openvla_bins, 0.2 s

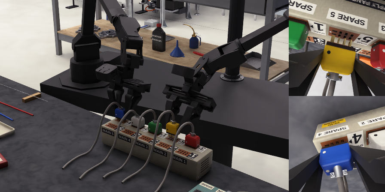R -65 47 1372, -15 97 21, 79 25 -57, 33. L 77 81 1265, -48 82 -30, 78 25 -58, 33. Camera 678, -1 -92 -40

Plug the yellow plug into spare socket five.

128 130 129 127 129 125 88 128 128 128 128 128 128 108
